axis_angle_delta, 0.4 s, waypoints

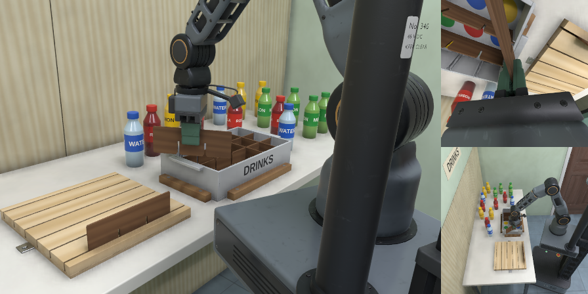R 435 122 129, 0 1 -100, -82 57 0, 2. Base. Camera -290 445 388, 83 -45 -33, -47 -88 4

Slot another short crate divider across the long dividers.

position: 4.5 -8.6 0.1; rotation: -0.01 0.00 -1.00 25.5; gripper: 0.0
